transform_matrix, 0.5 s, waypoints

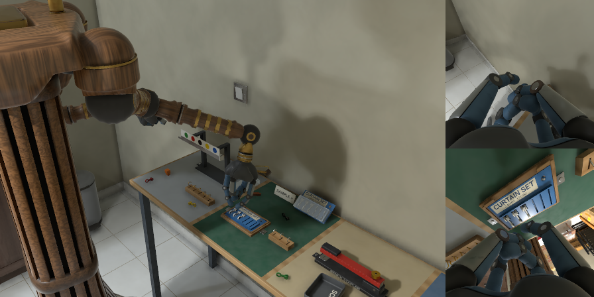R 545 -86 75, -32 -13 -94, -84 -42 35, 0, tips 0 19 148, 15 0 179, 0 -24 110, -15 0 179. L 520 607 175, 57 48 -67, 69 17 70, 0, tips 0 -20 147, 15 0 179, 0 23 109, -15 0 179. Base. Camera -164 -1242 1059, 43 76 -48, 86 -50 -2
right matrix: 0.437 -0.839 -0.324 0.545 -0.899 -0.416 -0.135 -0.086 -0.022 0.351 -0.936 0.075; gripper: 0.000; thumb: 0.000 0.019 0.148; index: 0.015 0.000 0.179; middle: 0.000 -0.024 0.110; ring: -0.015 0.000 0.179
left matrix: -0.446 0.690 0.570 0.520 0.864 0.165 0.475 0.607 0.234 0.705 -0.670 0.175; gripper: 0.000; thumb: 0.000 -0.020 0.147; index: 0.015 0.000 0.179; middle: 0.000 0.023 0.109; ring: -0.015 0.000 0.179
base: 0.000 0.000 0.000

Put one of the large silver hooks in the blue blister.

right matrix: 0.929 -0.367 -0.039 0.552 -0.369 -0.916 -0.157 -0.133 0.022 0.160 -0.987 0.085; thumb: 0.000 0.026 0.142; middle: 0.000 -0.026 0.113
left matrix: -0.446 0.690 0.571 0.520 0.864 0.165 0.475 0.607 0.234 0.705 -0.670 0.175; gripper: 0.001; thumb: 0.000 -0.026 0.139; index: 0.014 0.000 0.179; middle: 0.000 0.025 0.112
